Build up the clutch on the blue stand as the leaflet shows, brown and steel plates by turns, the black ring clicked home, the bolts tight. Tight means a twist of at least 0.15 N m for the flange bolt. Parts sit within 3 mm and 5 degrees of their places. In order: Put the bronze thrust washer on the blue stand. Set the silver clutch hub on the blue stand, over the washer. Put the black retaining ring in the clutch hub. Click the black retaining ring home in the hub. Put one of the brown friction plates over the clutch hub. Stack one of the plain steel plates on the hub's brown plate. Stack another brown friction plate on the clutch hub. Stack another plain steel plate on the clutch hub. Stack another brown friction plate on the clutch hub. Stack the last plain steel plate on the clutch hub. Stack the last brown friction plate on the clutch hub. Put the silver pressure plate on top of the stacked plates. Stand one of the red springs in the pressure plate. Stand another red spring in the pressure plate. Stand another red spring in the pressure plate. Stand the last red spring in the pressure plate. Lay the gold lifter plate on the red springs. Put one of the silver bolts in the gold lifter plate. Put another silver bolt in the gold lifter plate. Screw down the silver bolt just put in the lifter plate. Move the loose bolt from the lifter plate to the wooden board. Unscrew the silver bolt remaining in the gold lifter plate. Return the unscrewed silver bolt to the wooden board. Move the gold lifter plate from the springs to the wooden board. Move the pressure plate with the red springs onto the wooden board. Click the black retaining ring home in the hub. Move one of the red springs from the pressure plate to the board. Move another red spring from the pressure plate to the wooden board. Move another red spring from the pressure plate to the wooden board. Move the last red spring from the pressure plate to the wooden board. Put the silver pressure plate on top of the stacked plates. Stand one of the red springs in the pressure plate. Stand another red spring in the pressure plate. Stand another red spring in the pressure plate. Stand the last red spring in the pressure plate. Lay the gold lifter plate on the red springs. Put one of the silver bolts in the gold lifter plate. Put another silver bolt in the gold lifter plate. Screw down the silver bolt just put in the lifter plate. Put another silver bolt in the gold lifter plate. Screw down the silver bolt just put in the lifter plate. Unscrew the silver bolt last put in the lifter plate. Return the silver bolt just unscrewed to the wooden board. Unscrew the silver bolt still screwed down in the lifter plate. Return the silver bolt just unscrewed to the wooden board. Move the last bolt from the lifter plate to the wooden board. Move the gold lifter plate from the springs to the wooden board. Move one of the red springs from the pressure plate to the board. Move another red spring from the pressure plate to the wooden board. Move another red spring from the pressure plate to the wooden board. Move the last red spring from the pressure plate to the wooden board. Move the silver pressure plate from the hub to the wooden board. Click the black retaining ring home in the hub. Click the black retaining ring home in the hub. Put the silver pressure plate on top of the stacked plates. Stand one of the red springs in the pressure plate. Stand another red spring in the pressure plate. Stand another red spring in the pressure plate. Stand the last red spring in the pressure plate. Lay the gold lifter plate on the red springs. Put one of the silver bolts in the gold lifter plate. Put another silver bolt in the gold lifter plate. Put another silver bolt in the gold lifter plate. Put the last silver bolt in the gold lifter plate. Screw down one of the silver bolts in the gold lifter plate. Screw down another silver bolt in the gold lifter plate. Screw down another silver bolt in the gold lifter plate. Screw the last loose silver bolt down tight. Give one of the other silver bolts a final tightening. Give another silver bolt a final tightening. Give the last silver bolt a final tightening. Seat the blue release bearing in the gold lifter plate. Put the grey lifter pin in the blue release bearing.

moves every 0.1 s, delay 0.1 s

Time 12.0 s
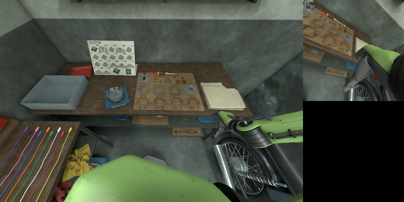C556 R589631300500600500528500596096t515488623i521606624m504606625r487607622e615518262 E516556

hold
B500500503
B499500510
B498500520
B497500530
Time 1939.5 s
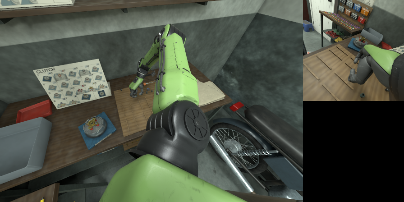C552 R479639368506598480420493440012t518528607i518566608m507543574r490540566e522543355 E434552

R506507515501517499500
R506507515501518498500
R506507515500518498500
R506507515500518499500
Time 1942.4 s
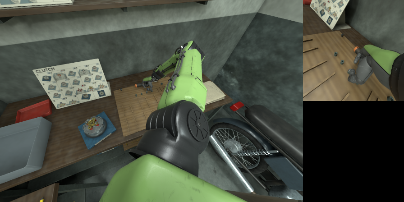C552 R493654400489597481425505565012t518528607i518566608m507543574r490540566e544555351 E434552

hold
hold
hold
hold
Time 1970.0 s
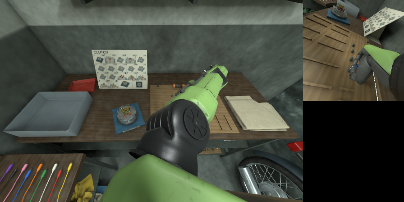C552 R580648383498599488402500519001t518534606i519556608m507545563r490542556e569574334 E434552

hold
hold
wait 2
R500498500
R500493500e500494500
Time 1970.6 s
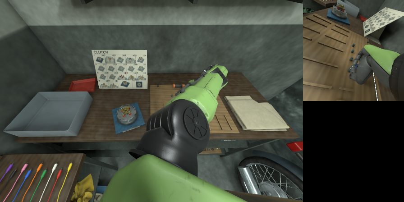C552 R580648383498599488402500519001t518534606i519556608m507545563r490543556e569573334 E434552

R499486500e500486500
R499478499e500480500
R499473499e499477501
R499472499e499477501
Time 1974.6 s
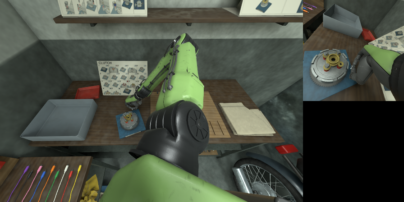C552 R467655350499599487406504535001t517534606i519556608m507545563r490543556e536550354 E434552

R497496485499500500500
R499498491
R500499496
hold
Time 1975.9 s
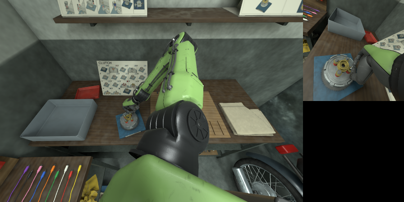C552 R465653343499599487406504535001t517534606i519556608m507545563r490543556e535549354 E434552

R500503500
R500503499
R500504499
R500505500
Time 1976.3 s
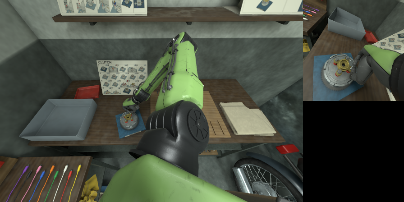C552 R465653343499599487406504535001t517534606i519556608m507545563r490543556e535549354 E434552

R499505500
R499504500
R500503500
R500502500
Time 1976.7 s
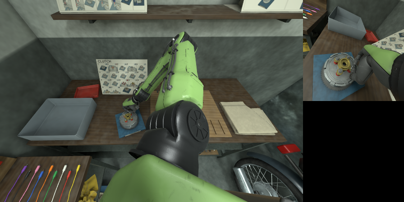C552 R465653343499599486406504535001t517534606i519556608m507545563r490543556e534548354 E434552

R500502499
hold
hold
R500500500
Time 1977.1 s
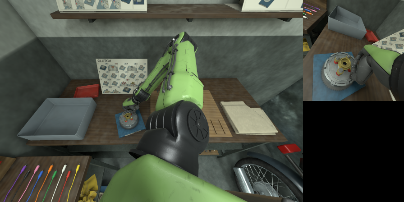C552 R465653343499599487406504535001t517534607i519556608m507545563r490543556e535549354 E434552

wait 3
Rt501503498i501496498
Rt500501499i500499499
Rt500499500i500501500
Rt500498500i500502500
Rt500496500i500504500
Rt500495500i499505500
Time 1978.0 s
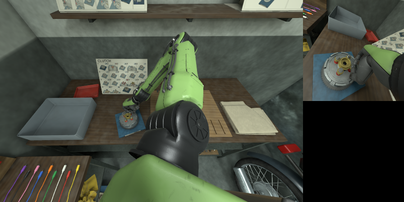C552 R465653343499599487406504535003t517533607i519557608m507545563r490543556e535549354 E434552

Rt500497500i499506500m500499505r500498504
Rt501499500m500498507r500499505
Rt501501500m500498508r500499505
Rm499500506r500499506
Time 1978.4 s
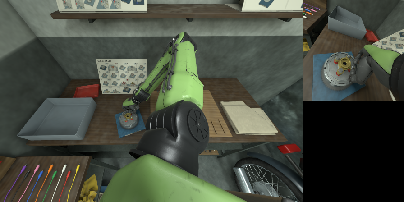C552 R465653343499599487406504535009t517529607i518563608m507543567r490541559e535549354 E434552

Rm499501504r500499505
Rm500501503r500499504
hold
Rm500500501
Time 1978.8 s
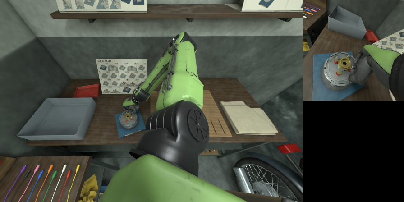C552 R465653343499599487406504535009t518530607i518564608m506543574r490540565e535549354 E434552

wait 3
R500500500
hold
hold
R500498499505495500500t500501499i500499499
R500497498510490500500t500504498i500496498m500500499r500500499
R500497498511489499500t500501500i500499500m500501500r500500501
R500497499510490499500t500503499i500497499m500500499r500500499
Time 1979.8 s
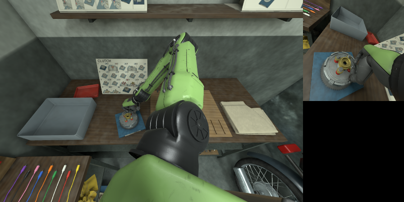C552 R466653342499600494404501528007t518531606i518563607m506543574r490540565e536549354 E434552

R499498499506493500500t501505498i501495498m500500497r500500497
Rt500501501i500499501m500500501r500500501
Rt500500501i500499500m500500501r500500501
Rt500500502i500499502m500500503r500500502
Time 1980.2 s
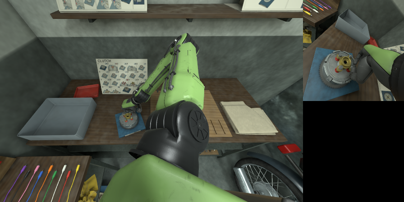C552 R465652343500600503402500519001t518535605i519559606m506543572r490540564e537550353 E434552

Rt500503501i501496501
Rt500504500i500496501
Ri500495500
Rt500498500i500495500
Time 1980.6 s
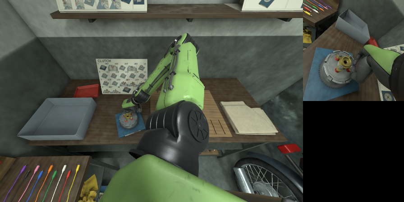C552 R465652343500600503402500519000t518536607i519557608m506543574r490540566e537550353 E434552

Rt500500499i500498499
Rt500503497i501496497m500500498r500500499
Rt501508496i502494496m500500497r500500497
Rm500500497
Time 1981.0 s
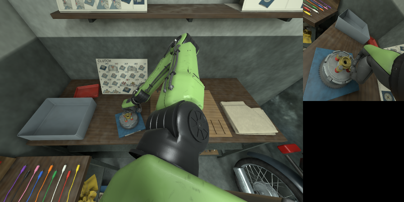C552 R465652343500600503402500519000t518535606i519555608m506543574r490540566e537550353 E434552

Rt501509496i501492496m500500497r500500497
R500500499500501500500m500500497r500500497
R500500500497507500500m500500497
R501500501494514500500t501508496m500500497r500500497
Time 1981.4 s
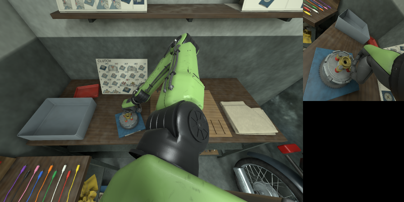C552 R465652343500600503402500519000t517536606i519556608m506543570r490540562e537550353 E434552

R501500501494517498500
R500500500496517495500m500500497r500501497
R500500500499518494500
R499500500502518495500m500500497r500501498
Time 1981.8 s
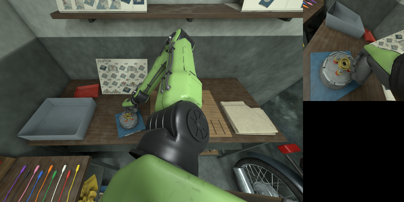C552 R466652343503600495409505541000t517536607i519556608m506543567r490541558e528545355 E434552

R500500499503517498500
R501501499503517500500m500501498r500501499
R501501499502518502500
R500501499501517504500
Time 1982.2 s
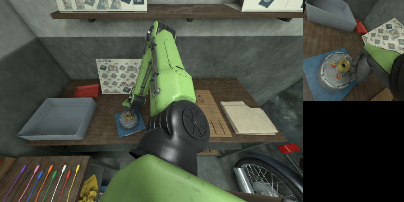C552 R466652343505600497423506564000t517535607i519555608m507544564r490542556e510540355 E434552

R501501500498517506500
R502501500495516507500t501506497i501494497r500501500
R501501500496510504500t500502499i500498499r500501500
Rt500499500i500501500r500499500
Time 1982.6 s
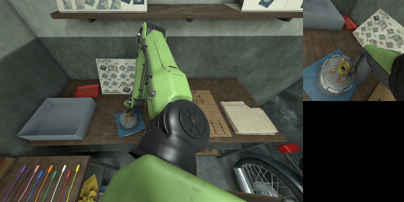C552 R466652343496600494441502581000t517535607i519555608m506544563r490542556e504540354 E434552

Rt500498500i500502500r500499500
Rt500496500i499504500
Rt500496500i499504500
R500500500500500500500t500499500i499504500m500499504r500499504
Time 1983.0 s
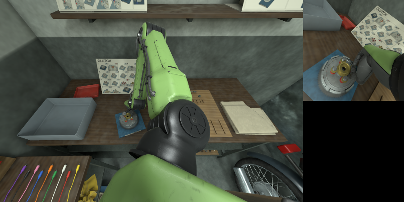C552 R466652342495600493444503583002t517534606i518557608m506544563r490542556e504540354 E434552

Rm500500506r500499505
Rm500501507r500499507
Rm500500506r500499506
Rm500500502
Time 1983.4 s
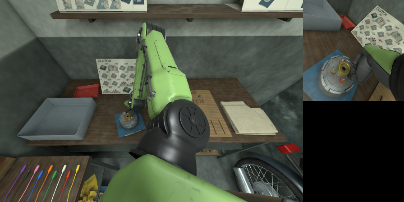C552 R466652342495600493444503583005t517533606i518561608m507544569r490541561e503540354 E434552

Rm500500502
Rm500500502r500500501
R500500500501499499500
R499500500503493497500
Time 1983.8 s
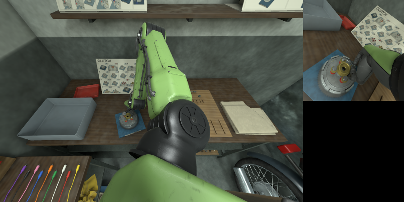C552 R466652342495600493444503583005t517532606i518562608m507544573r490540565e503540354 E434552

R499500499504486494500m500500501
R499499499503484494500
R499499500501484495500
R500499500499483496500
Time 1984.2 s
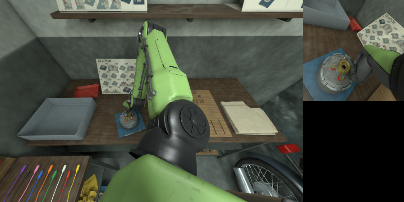C552 R466652343504600497429504570005t517532606i518562608m507544574r490540566e505539354 E434552

R500500500497483498500
R500499500497483501500
R500499500497483503500
R500500500499483505500
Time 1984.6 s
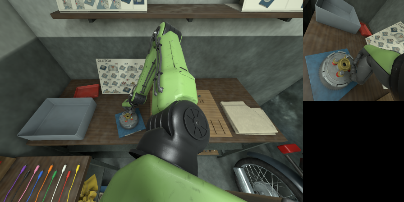C552 R466652342506600495414508550005t517532606i518562608m507544574r490540566e518541355 E434552

R500500500501484506500
R500500499503484504500
R500499499506483502500
R499499499507483500500
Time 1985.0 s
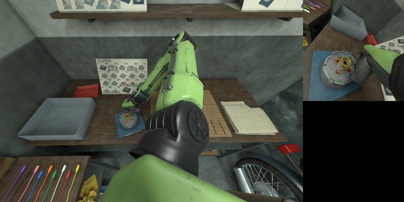C552 R465652342501600499404501527005t517532606i518562608m507544574r490540566e534548354 E434552

R499499499508484499500
R499500499508484498500
R499500498507485498500
R500500499504491499500
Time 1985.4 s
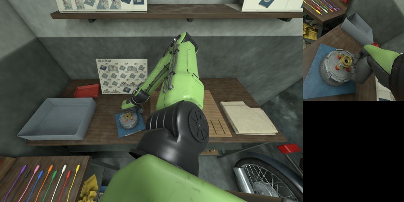C552 R465652342501599511400501502005t517532606i518562608m507544574r490540566e536549354 E434552

R500500500
hold
Rt501504500i501495499
Rt501505500i501494500
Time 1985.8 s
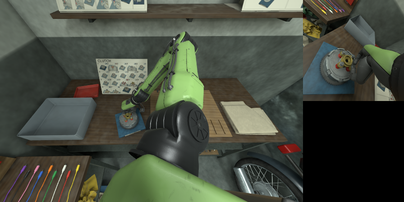C552 R465652343501599513400501497005t517533606i518561608m507544574r490540566e535548354 E434552

Rt500504500
Ri501495500
Rt500498499i500499499
Rt500501498i500496497m500500499r500500499
Rt501504497i501494496m500500497r500500497
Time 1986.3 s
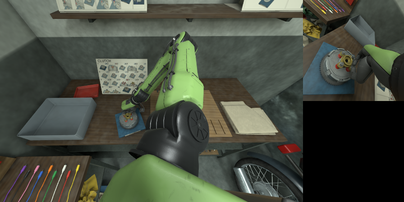C552 R465652343501599513400501497000t517535606i519556608m507544574r490540566e535548354 E434552

Rt501506497i502493496
Rm500500497r500500497
Rt500507497i501491496m500500497r500500497
R500500499500501500500m500500497
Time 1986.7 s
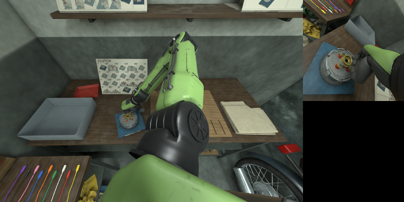C552 R465652343501599513400501497000t518535606i520556608m507544570r490540562e535548354 E434552

R500500500497506501500m500500497r500500497
R501500501494513501500m500500497r500501497
R501500501493516502500
R501500501493516502500t501508496i502492495m500500497r500501498
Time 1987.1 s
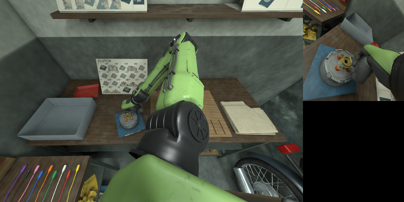C552 R465652343501600507401500510000t517535606i519555609m507544567r490541558e535549354 E434552

R501500500492517501500
R501500500493517499500
R501500500495516496500m500501498r500501499
R500500500498516495500
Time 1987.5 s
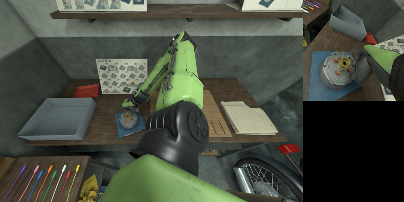C552 R465652342501600496406502534000t518535607i520555608m507544564r490541557e534548354 E434552

R500500499500517495500
R501500499502517496500
R501500499503517498500
R501500499503517500500
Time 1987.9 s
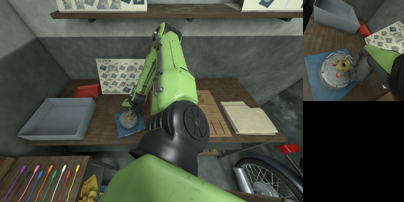C552 R466652343506600496418507557000t518535607i520555608m507545563r490542556e518541355 E434552

R501501499502516502500
R501501499500516504500
R501501499497516506500
R501501499495515506500t501506497i501494497r500501500
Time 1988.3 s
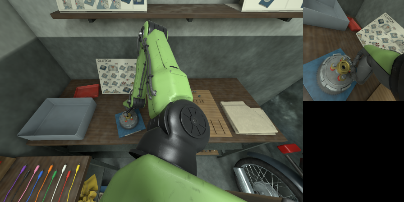C552 R466652343500600497434503575000t518535606i520555608m507545563r490542556e505539354 E434552

R501501499497510504500t500502499i500498499r500501500
Rt500499500i500501500r500499500
Rt500497500i500502500r500499500
Rt500495502i500504500
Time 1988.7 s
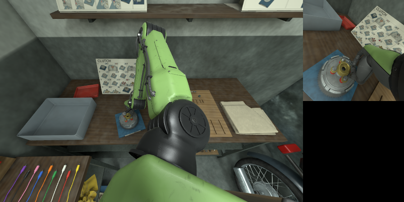C552 R466652342495600493444503583000t518535606i520556608m507545563r490542556e504540354 E434552

Rt500497500
Rt500499500i499505500m500499502r500500502
Rt500501499i499503500m500499506r500499505
Ri499502500m500500507r500499505
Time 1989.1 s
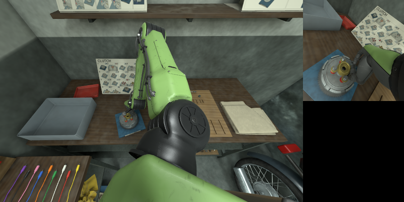C552 R466652342495600493444503583006t518532607i519561608m507544564r490542557e503540354 E434552

Ri499500500m500500506r500499506
Rm499500506r500499505
hold
Rr500500502
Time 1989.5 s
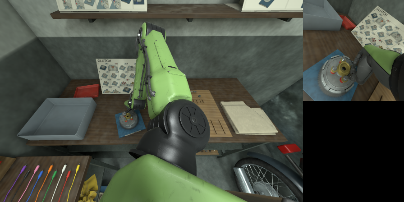C552 R466652342495600493443503582005t518532606i518561608m506544572r490540565e503540354 E434552

R500500500500499500500
R499499500502493497500m500500501
R499499500504486494500
R499500500503484494500
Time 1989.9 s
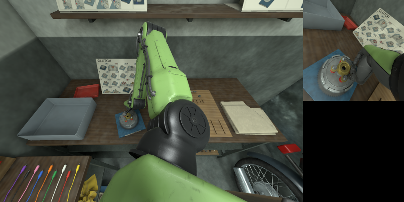C552 R466652342498600495438503578005t518532606i518562608m506544574r490540566e504540354 E434552

R499500500501484495500
R500499500499483497500
R500500500497483498500
R500500500497483501500
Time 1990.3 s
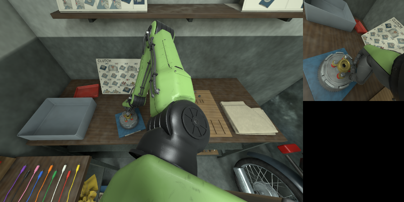C552 R466652342506600496420507560005t518532606i518562608m506544574r490540566e511540355 E434552

R500499500497483503500
R500499500499484505500
R500500499501484506500
R499500499504484504500
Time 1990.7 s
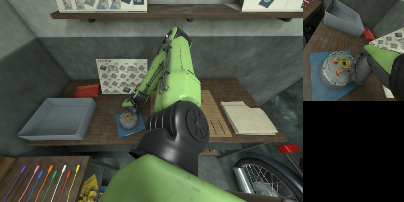C552 R466652342503600495408504538005t518532606i518562608m506544574r490540566e528545355 E434552

R499500499506483502500
R499500499507483500500
R499500499508484499500
R499499499508484498500
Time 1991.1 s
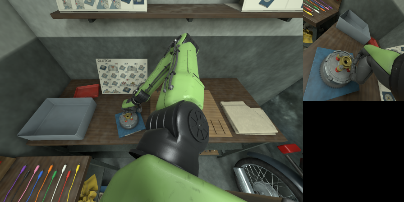C552 R465652342501600504401500514005t518532606i518562608m506544574r490540566e536550353 E434552

R500499499507485498500
R500500499504491498500
hold
R499500500500500500500
